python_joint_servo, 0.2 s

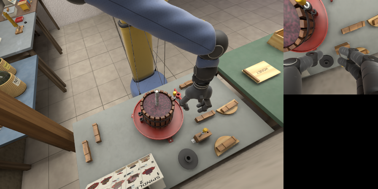R joints 97 25 -121 84 -60 6 90, 881 -164 998, 7 0 -100, 50 86 4, 38, tips 0 -31 176, 15 30 178, -15 29 178. Torso joints 896. Base. Camera 1077 -493 1631, -54 18 -82, 47 88 -11
arm.servo_j([1.697, 0.439, -2.120, 1.465, -1.053, 0.103, 1.567])
arm.gripper.move(0.038)
arm.move_thumb(0.000, -0.031, 0.176)
arm.move_index(0.015, 0.030, 0.178)
arm.move_middle(-0.015, 0.029, 0.178)
torso.move(0.896)
base.move(0.000, 0.000, 0.000)

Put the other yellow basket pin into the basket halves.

arm.servo_j([1.662, 0.360, -2.114, 1.287, -1.077, 0.133, 1.574])
arm.move_index(0.015, 0.030, 0.177)
arm.move_middle(-0.015, 0.029, 0.179)
